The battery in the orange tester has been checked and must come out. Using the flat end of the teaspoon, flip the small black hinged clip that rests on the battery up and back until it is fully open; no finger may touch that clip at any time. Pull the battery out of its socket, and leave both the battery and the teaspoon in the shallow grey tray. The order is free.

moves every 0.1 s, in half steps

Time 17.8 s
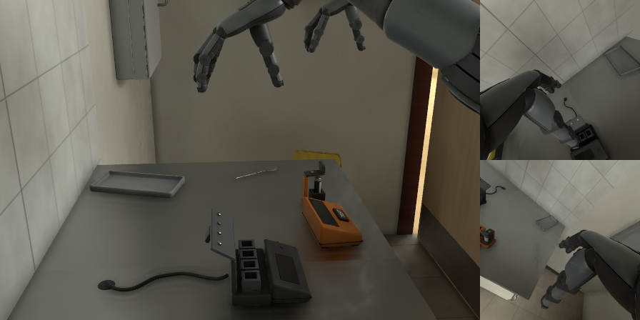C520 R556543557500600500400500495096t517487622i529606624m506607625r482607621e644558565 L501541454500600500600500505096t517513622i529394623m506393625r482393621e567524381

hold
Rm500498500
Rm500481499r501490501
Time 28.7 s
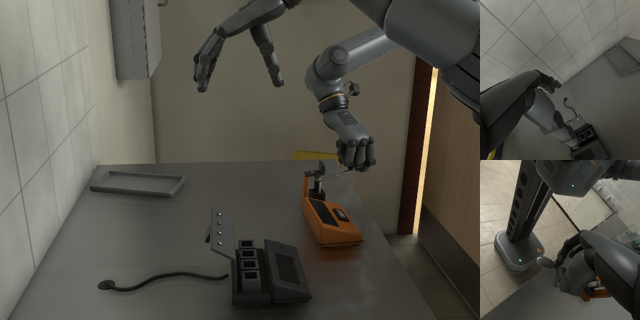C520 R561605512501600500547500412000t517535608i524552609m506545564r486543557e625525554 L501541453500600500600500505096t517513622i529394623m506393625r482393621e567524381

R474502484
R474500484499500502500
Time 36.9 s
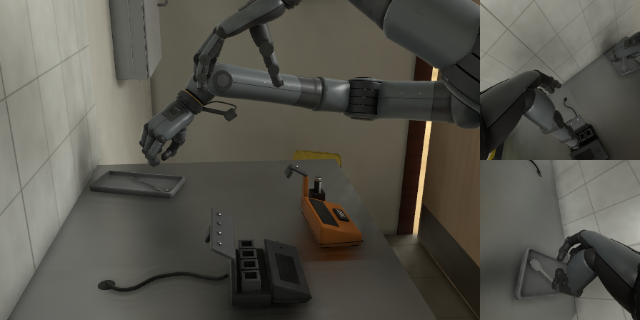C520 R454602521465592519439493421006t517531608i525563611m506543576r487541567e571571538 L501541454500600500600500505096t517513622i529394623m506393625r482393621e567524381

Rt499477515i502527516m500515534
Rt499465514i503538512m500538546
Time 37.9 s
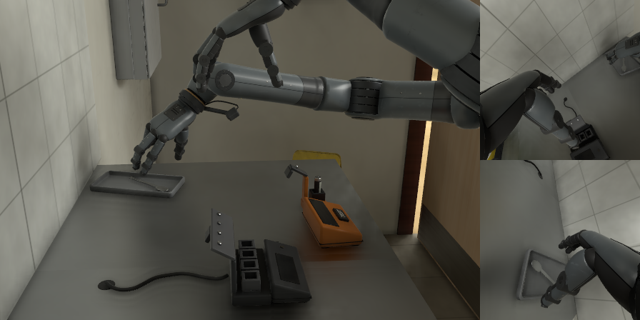C520 R455602520465592519439493421096t517488622i529604624m506606624r487541567e572571540 L501542454500600500600500505096t517513622i529394623m506393625r482393621e567524381

R567482483502484501500t500515501i499485501m500488500
R585478479502480501500t500514501i499488500m500488500e564486560
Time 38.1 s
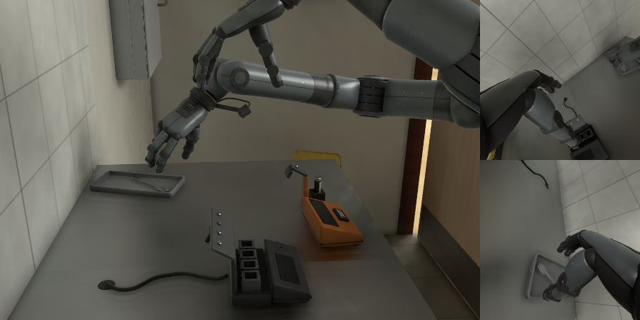C520 R461600519463591518444493417081t517497623i528592625m506596624r487541567e577571545 L501542454500600500600500505096t517513622i529394623m506393625r482393621e567524381

R595476477502476501500t500514500i499488500m500488500
R598474476502474501500t500513500i499489500m500488500
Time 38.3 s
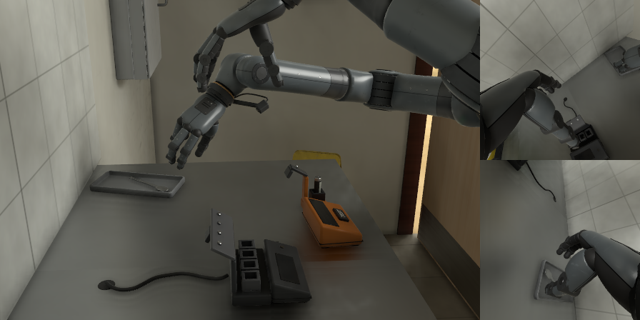C520 R474596516460591515453494412062t517507624i527583625m506587625r487541567e585569552 L501541454500600500600500505096t517513622i529394623m506393625r482393621e567524381

R599474475501474503500t500512500i499488500m500488500
R599474475501474503500t500511500i499488500m500488500
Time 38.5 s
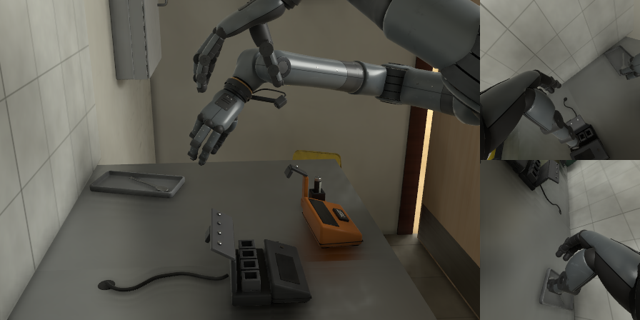C520 R484594513457590511462494408047t517514624i526577625m506580625r487541567e593566557 L501541454500600500600500505096t517513622i529394623m506393625r482393621e567524381

R599474475502476501500t500510500i500495500m500488500
R598472476502476501500t500508500i500495500m500495500
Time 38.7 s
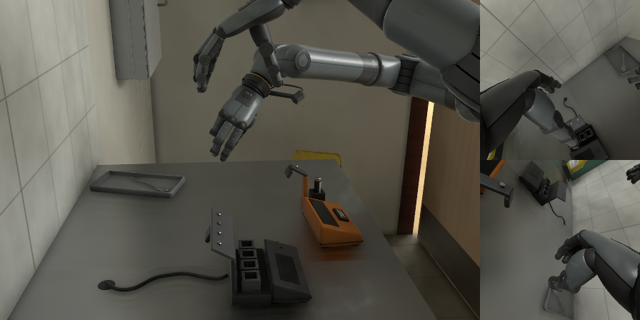C520 R495591510456589509470494405036t517520624i526572625m506573625r487541567e601562560 L501541454500600500600500505096t517513622i529394623m506393625r482393621e567524381

R598472476502474501500t500502500m500496500
R595474477502474501500t500502500m500498500e576408506
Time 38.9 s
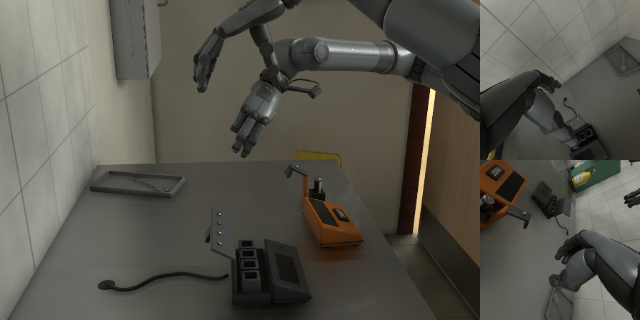C520 R505588508454589505479495402032t517522624i526570625m506572625r487541567e609555563 L501541454500600500600500505096t517513622i529394623m506393625r482393621e567524381

R588476478502476501500t500502499i500498499m500497499r500500499e574374484
R582478477501478498500t500501500i500500499m500499500r500499500e567352458
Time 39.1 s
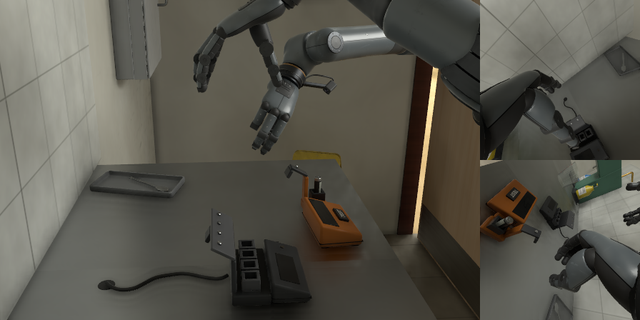C520 R514586506453588502488496401029t517524623i526569624m506570624r487541566e618541561 L501541454500600500600500505096t517513622i529394623m506393625r482393621e567524381

R580476476500480500500i500501500e563370445
R586470482501480503500r500500501e572416456
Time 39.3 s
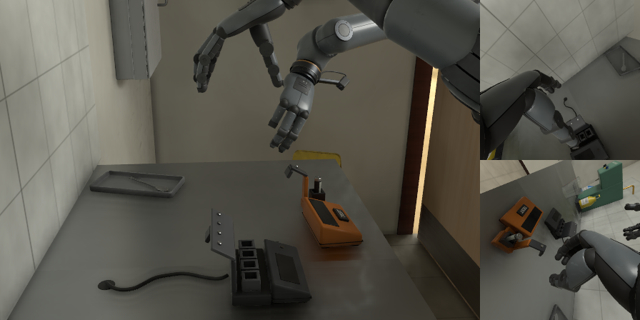C520 R521584503453588500493497400030t517523623i526570624m506570624r487540567e624526555 L501541454500600500600500505096t517513622i529394623m506393625r482393621e567524381

R595478482501476503500e575464476
R598492481501470503500e571494489
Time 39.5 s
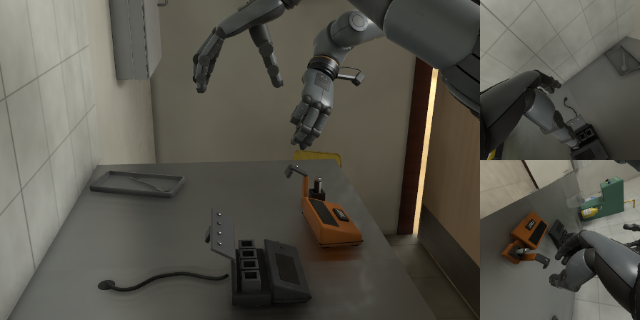C520 R531581501452588497502498400031t517523624i526571625m506570625r487540567e633521552 L501541453500600500600500505096t517513622i529394623m506393625r482393621e567524381

R585520483501466503500i500499500e553514503
R561552487502466501500e521528516
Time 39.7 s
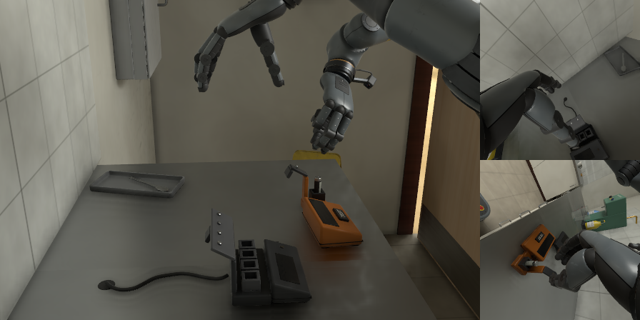C520 R540583499451587492514499401031t517523624i526571625m506570625r487540567e639522552 L501541454500600500600500505096t517513622i529394623m506393625r482393621e567524381

R534568491502472501500e495526518
R513560496502480501500
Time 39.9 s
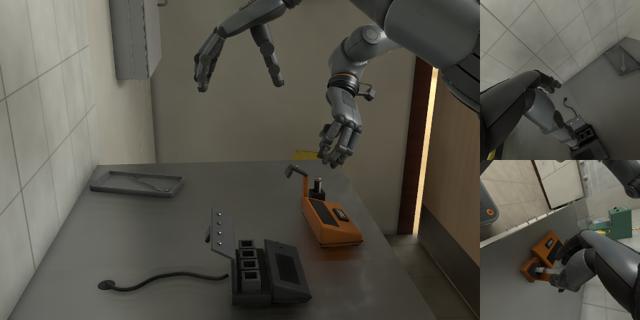C520 R545592498452587486526499403030t517523624i526570625m506570625r487540567e639525554 L501541454500600500600500505096t517513622i529394623m506393625r482393621e567524381

R503538499502488501500
R503516499
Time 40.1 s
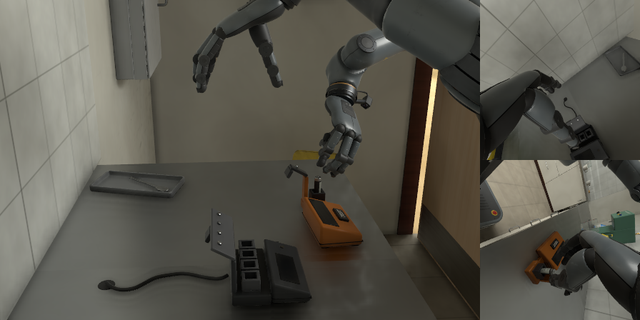C520 R545596497452587485530500405030t517523624i526570625m506570625r487540567e637526555 L501542454500600500600500505096t517513622i529394623m506393625r482393621e567524381

hold
hold
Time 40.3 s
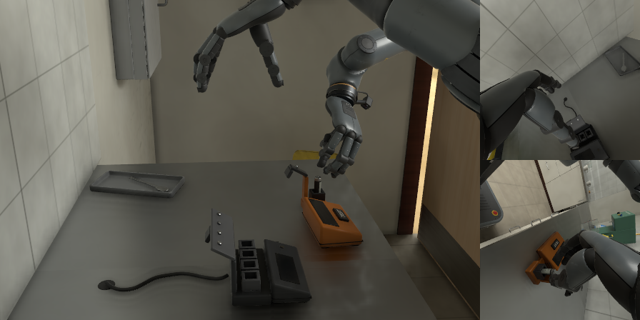C520 R545596497452586485530500405030t517523624i526570625m506570625r487540567e637526555 L501541454500600500600500505096t517513622i529394623m506393625r482393621e567524381

hold
R493510496t500502500m500499500
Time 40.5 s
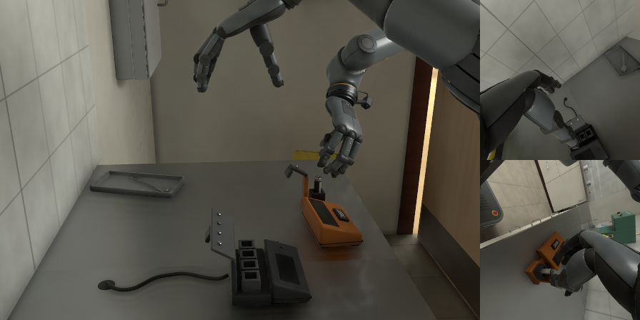C520 R545595497452587485530500405030t517523624i526570625m506570625r487540567e637526555 L501541454500600500600500505096t517513622i529394623m506393625r482393621e567524381

R488522494t500506499i500498499m500497499r500500498
R485526494t500502500i500499500m500499500r500500499
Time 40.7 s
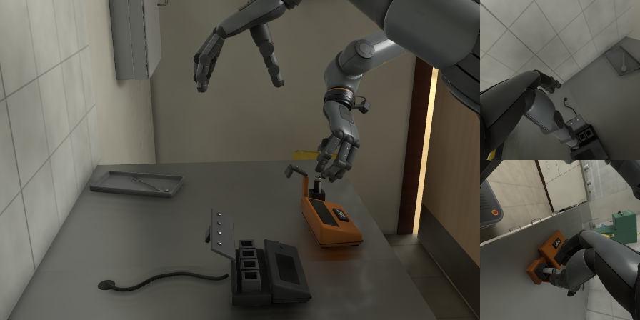C520 R544598497452587485530500405028t517525624i526569624m506569624r487540567e635527556 L501541454500600500600500505096t517513622i529394623m506393625r482393621e567524381

R485526494t500505499i500497499m500498499r500500498
R487524495t500499500i500501500m500501500r500500501
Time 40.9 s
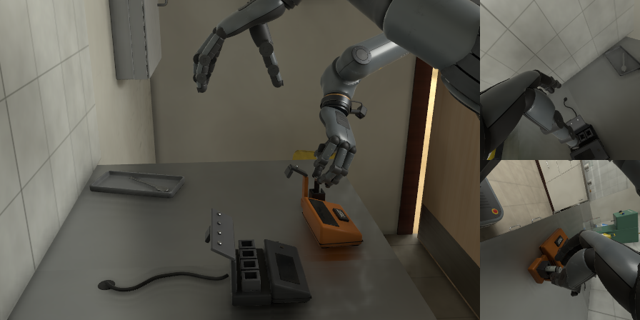C520 R542601496452587485530500405025t517527623i525568624m506568624r487540566e632529557 L501541454500600500600500505096t517513622i529394623m506393625r482393621e567524381

R490518497t500504499i500499500m500498500r500500499
R495510497t500504499m500498500r500500497
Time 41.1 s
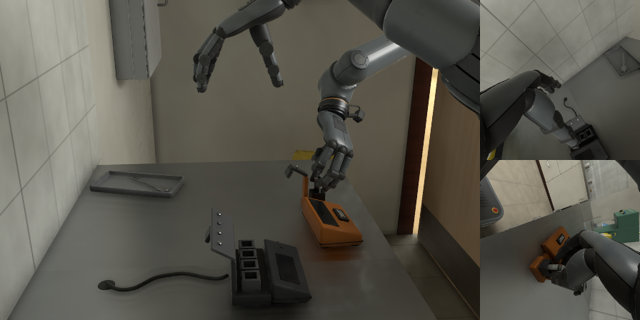C520 R541603496452587485530500404024t517527623i525568624m506568624r487540566e630530557 L501541454500600500600500505096t517513622i529394623m506393625r482393621e567524381

Rr500500497
Rt499496501i500500501m500501500r500500502
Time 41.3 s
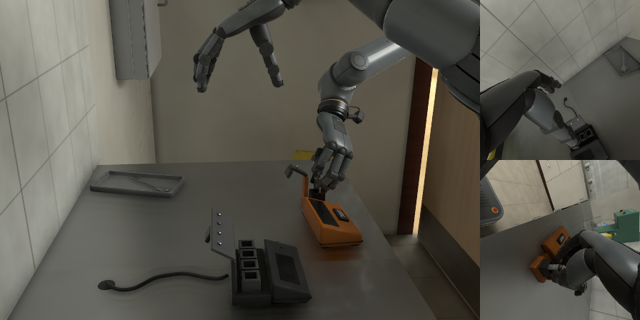C520 R541603496452587485530500404020t517531622i525568624m506566624r487540563e630530557 L501541454500600500600500505096t517513622i529394623m506393625r482393621e567524381

hold
Rt500498501i500499500m500498500
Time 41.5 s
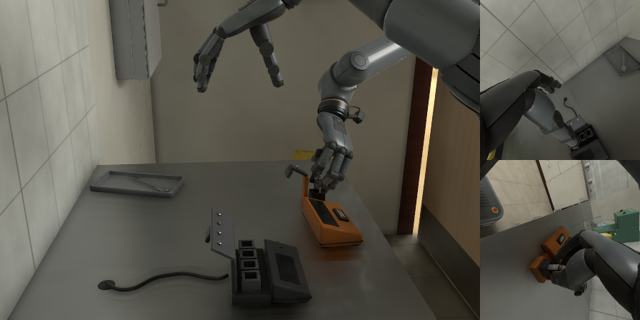C520 R541603496452587485530500404024t517527623i525568625m506567624r487540566e630530557 L501541454500600500600500505096t517513622i529394623m506393625r482393621e567524381

Rt500503501i499494500m500496501
Rt500505500
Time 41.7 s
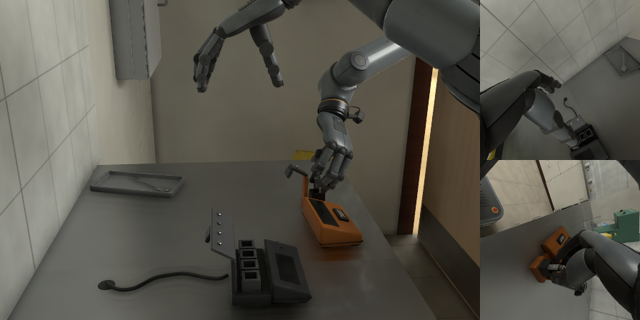C520 R541603496452587485530500404020t517529624i525565625m506565625r487540567e630530557 L501541454500600500600500505096t517513622i529394623m506393625r482393621e567524381

Rt500505500i499495500m500496500
Rt500505500i499494500m500494500
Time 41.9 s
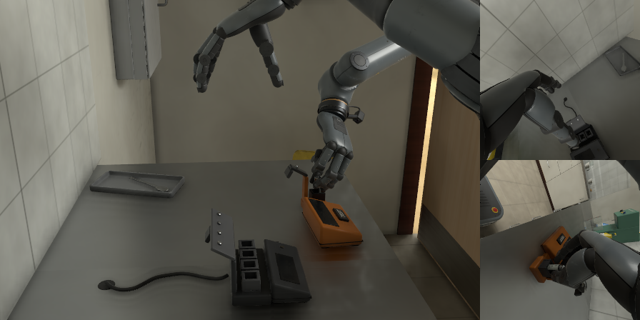C520 R541603496452587485530500404016t517531624i525562625m506563625r487540567e630530557 L501541454500600500600500505096t517513622i529394623m506393625r482393621e567524381

Rt500504500i499494500
Rt500499500i499494500m500495500
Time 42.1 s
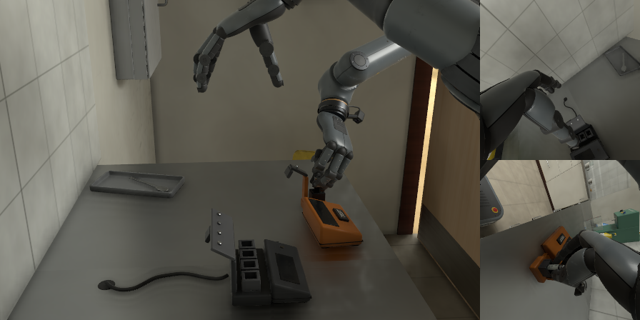C520 R541603496452587485530500404010t517533624i525559625m506559625r487540567e630530557 L501541454500600500600500505096t517513622i529394623m506393625r482393621e567524381

Rt500499500i500498500m500494500
R500500500i500499499m500494500
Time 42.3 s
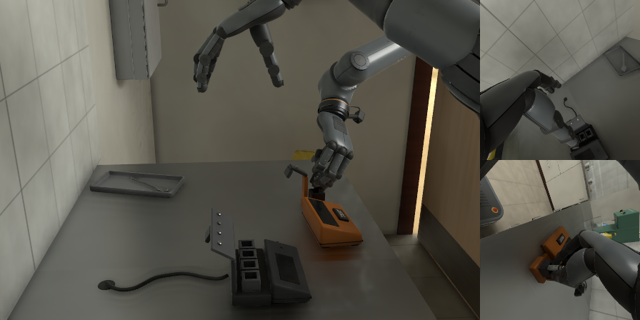C520 R541603496452587485530500404010t516531624i524558626m506556625r487540567e630530557 L501541454500600500600500505096t517513622i529394623m506393625r482393621e567524381

Rm500494500
Rt501506499i500495499m500499499
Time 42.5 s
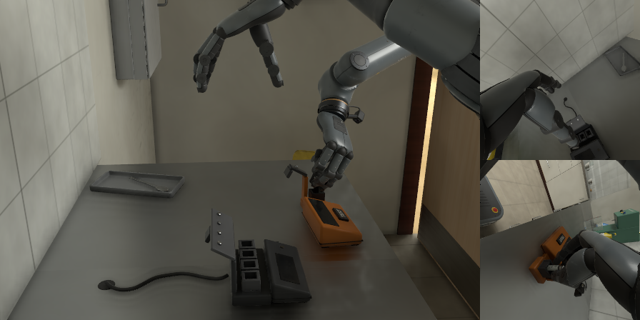C520 R541603496452587485530500404009t517531624i524558625m506554626r487540567e630530557 L501541454500600500600500505096t517513622i529394623m506393625r482393621e567524381

Rt501510497i499493498m500498497r500500498
Rt501511497r500500497
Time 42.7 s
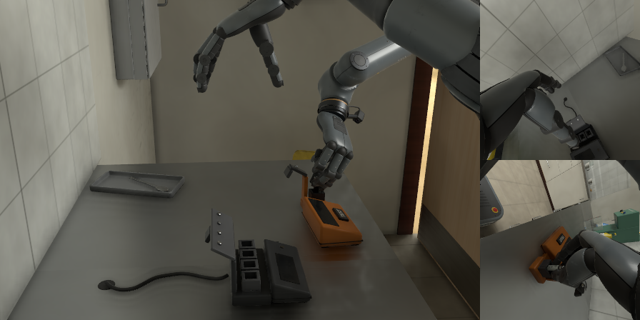C520 R541603496452587485530500404007t517532624i524557625m506555625r487540567e630530557 L501541454500600500600500505096t517513622i529394623m506393625r482393621e567524381

Rm500497498
Rr500500497
Rr500500497
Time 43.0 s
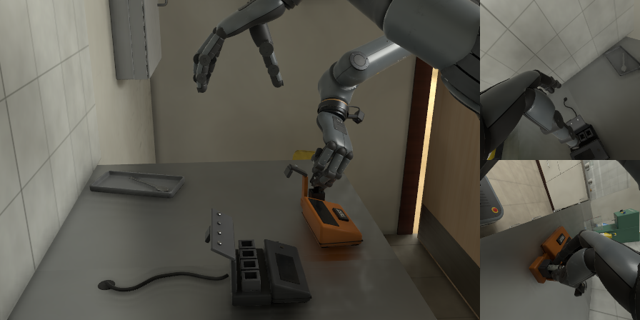C520 R541603496452587485530500404007t517532624i524557625m506555624r487540564e630530557 L501541454500600500600500505096t517513622i529394623m506393625r482393621e567524381

hold
R500496500r500500497
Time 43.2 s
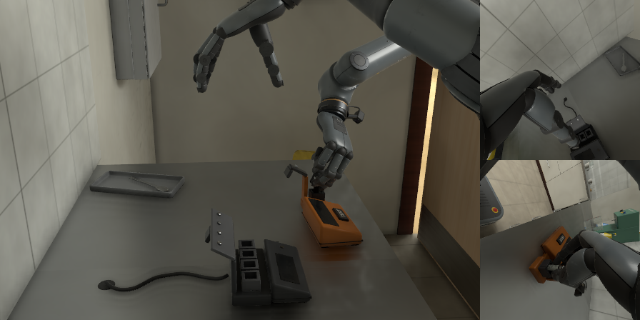C520 R541603496452587485530500404007t517532624i524557625m506555624r487540562e630530557 L501541454500600500600500505096t517513622i529394623m506393625r482393621e567524381

R500480500
R500458500496504498500
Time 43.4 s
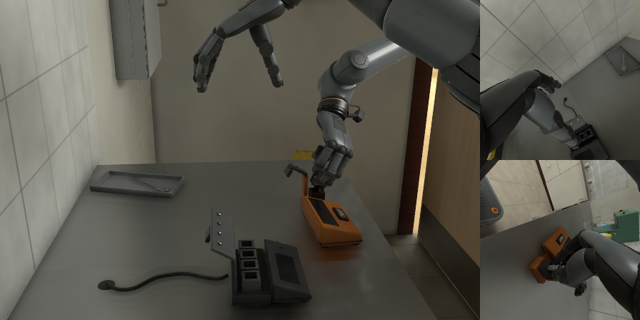C520 R541602496452587485529500404007t517533624i524557625m506555625r487540560e630530557 L501541454500600500600500505096t517513622i529394623m506393625r482393621e567524381

R501432498490516493500r500501497
R498414499483528489500
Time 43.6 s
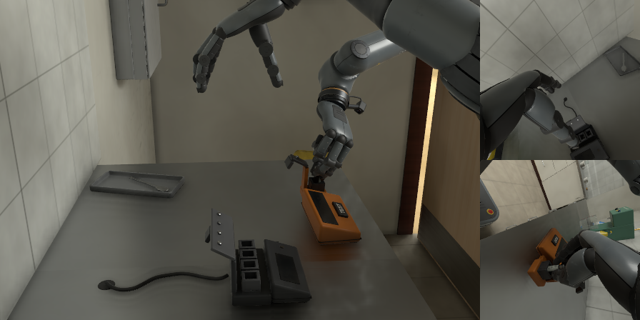C520 R541597496453587485527498404007t516533623i524557625m506556625r487540560e633528556 L501542454500600500600500505096t517513622i529394623m506393625r482393621e567524381

R489414503476538485500t502510497i499493498m500495497
R475428509471544483500t502511497i499492498r500501499e521502499
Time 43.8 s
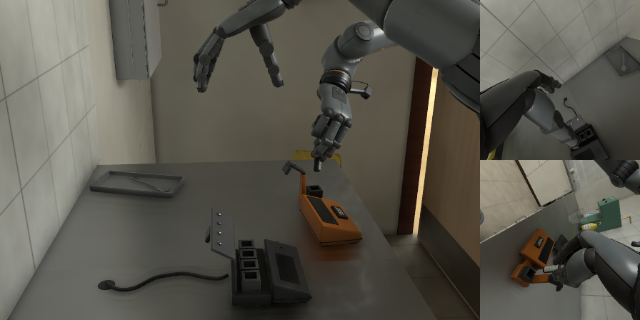C520 R540585496456588484510487401006t516533623i524557625m506556624r487541557e637527555 L501541453500600500600500505096t517513622i529394623m506393625r482393621e567524381

R449460516469548482500t502512497m500495498e494520512
R425488524469548482500i499492497r500501499e468526519
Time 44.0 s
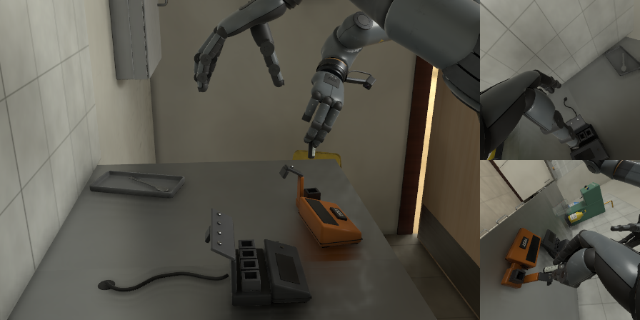C520 R535580497459589481492476403006t516533623i524556625m506555624r487542557e637529556 L501541453500600500600500505096t517513622i529394623m506393625r482393621e567524381

R408510529469548482500
R401520530471548483500
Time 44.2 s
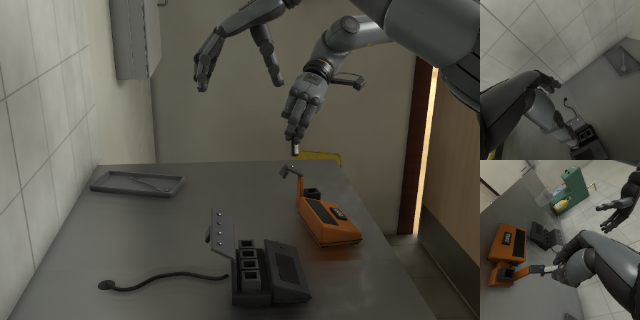C520 R526581500462590478473466410006t516533624i524556625m506555624r486543556e631531558 L501541454500600500600500505096t517513622i529394623m506393625r482393621e567524381

R399524529471550483500
R399522529471550483500
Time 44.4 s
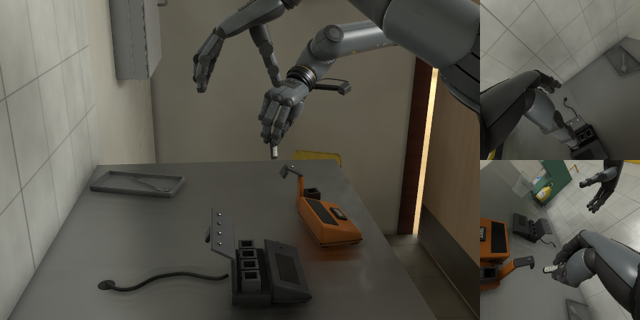C520 R518583503464590475459461417006t516533624i524556625m506555624r486543556e625534560 L501542454500600500600500505096t517513622i529394623m506393625r482393621e567524381

R400522532471548483500
R400522532473548483500
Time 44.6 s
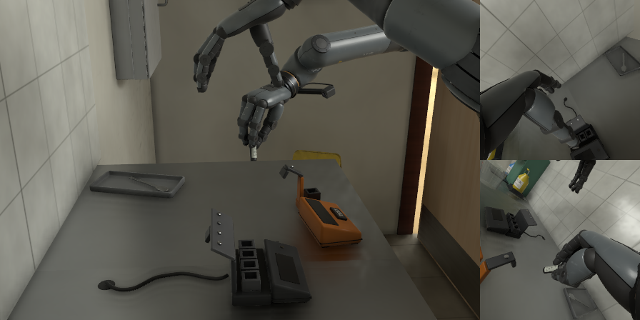C520 R504585507466589470439455435006t516533624i524556625m506555624r486543556e618538561 L501541454500600500600500505096t517513622i529394623m506393625r482393621e567524381

R399524533473550483500
R400524532471550483500
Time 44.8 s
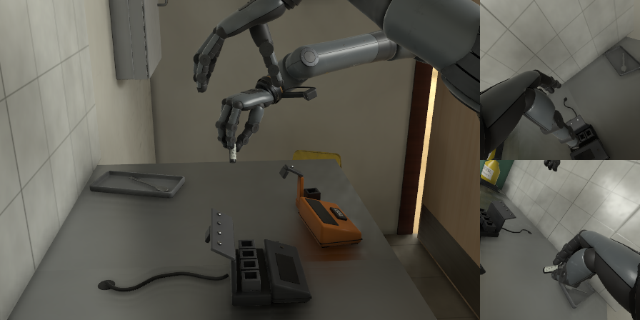C520 R493588510467589467425454452006t516533624i524556625m506555624r486543556e612543561 L501541454500600500600500505096t517513622i529394623m506393625r482393621e567524381

R401522530471550483500
R401522530471550483500
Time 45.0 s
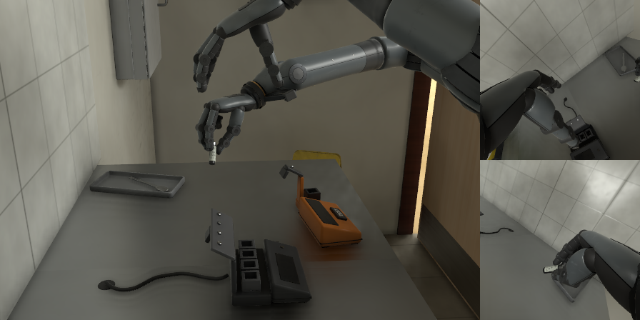C520 R485590512468587464417455467006t516533624i524556625m506555624r486543556e605547560 L501541454500600500600500505096t517513622i529394623m506393625r482393621e567524381

R401522530473550483500
R400522532473550483500
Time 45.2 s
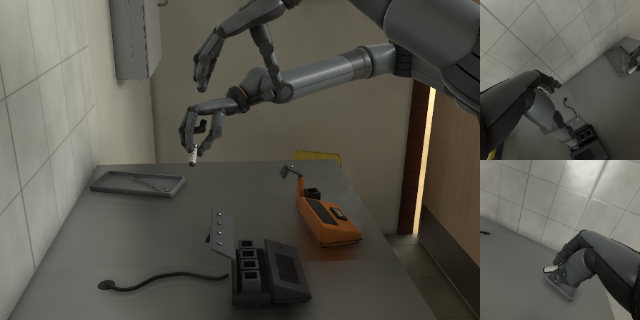C520 R475592515467586460409460488006t516533624i524556625m506555624r486543556e597550558 L501541454500600500600500505096t517513622i529394623m506393625r482393621e567524381

R398522531472550485500
R399522533472550485500
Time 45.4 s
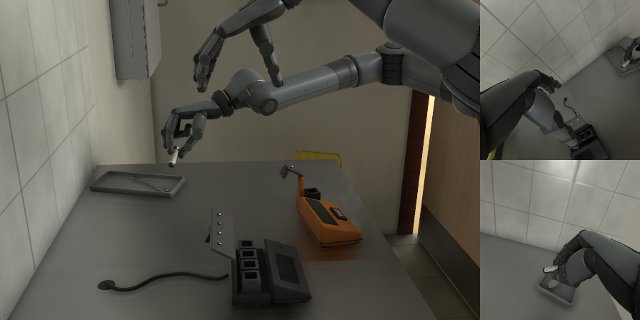C520 R461595519465583456406467513006t516533624i524556625m506555624r486543556e590555555 L501541454500600500600500505096t517513622i529394623m506393625r482393621e567524381

R399522533471550483500
R400520532471550483500
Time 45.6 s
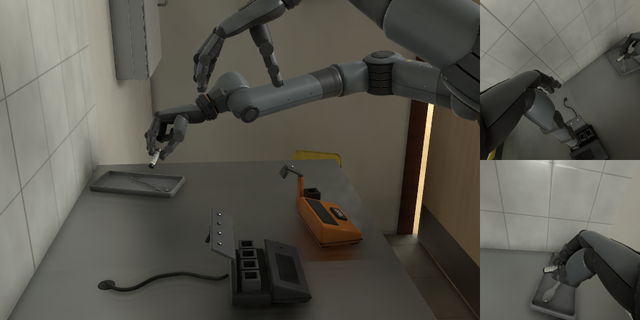C520 R451597523462580453409477533006t516533624i524556625m506555624r486543556e581560549 L501541454500600500600500505096t517513622i529394623m506393625r482393621e567524381

R407520528474548484500e414526419
R415520526478544486500
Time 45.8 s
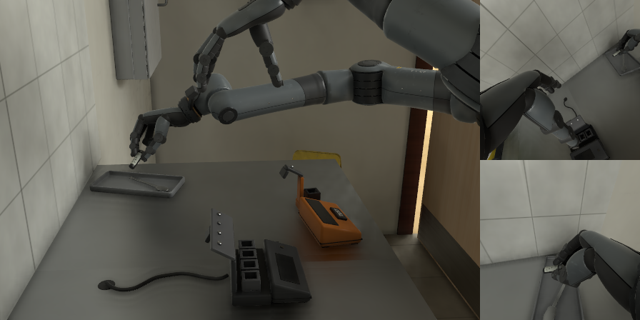C520 R440599526460578452415487551006t516533624i524556625m506555624r486543556e572563541 L501541454500600500600500505096t517513622i529394623m506393625r482393621e567524381

R439520518481534488500
R466526509487526491500
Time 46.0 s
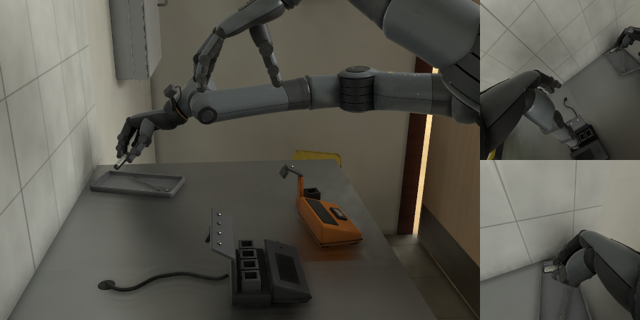C520 R433601527457576451421496562006t516533624i524556625m506555624r486543556e564564531 L501542453500600500600500505096t517513622i529394623m506393625r482393621e567524381

R486520506492516494500
hold
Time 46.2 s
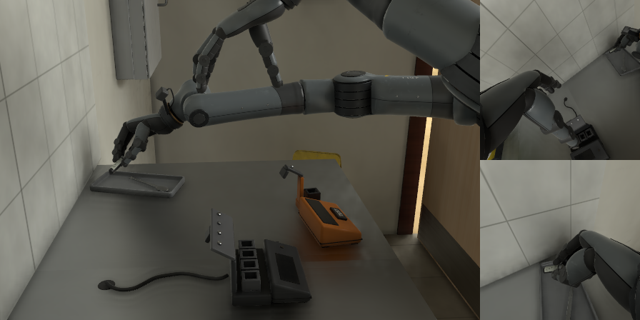C520 R431604528456575451426500567006t516533624i524556625m506555624r486543556e562565526 L501542453500600500600500505096t517513622i529394623m506393625r482393621e567524381

Rt502509498i499493498m500497499
R500500500502502501500t502508498m500498499
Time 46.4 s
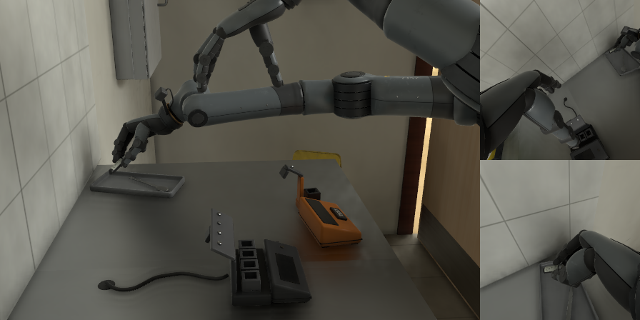C520 R431604528456575451426500567006t516533624i524556625m506555625r486543556e562565526 L501541454500600500600500505096t517513622i529394623m506393625r482393621e567524381

R500500500
hold
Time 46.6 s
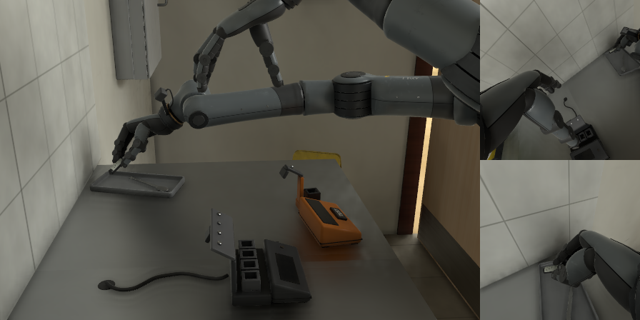C520 R431604528455575452426500568006t516533624i524556625m506555625r486543556e562566526 L501541454500600500600500505096t517513622i529394623m506393625r482393621e567524381

hold
R500508500
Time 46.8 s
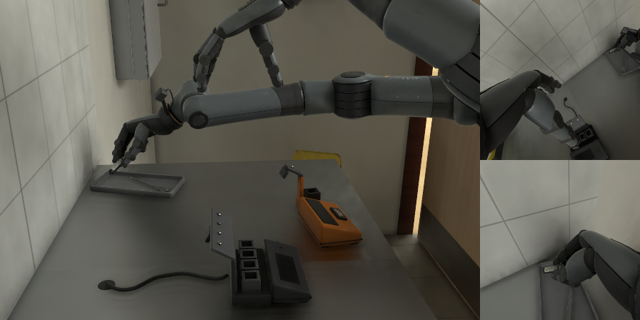C520 R431604528455575452427500568006t516533624i524556625m506555625r486543556e562566526 L501541454500600500600500505096t517513622i529394623m506393625r482393621e567524381

R501520498
R501528498
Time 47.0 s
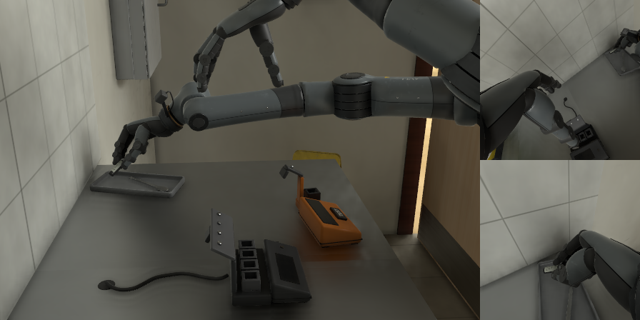C520 R431606528455575452426500568006t516533624i524556625m506555625r486543556e562567526 L501541454500600500600500505096t517513622i529394623m506393625r482393621e567524381

R501530498
R501526498
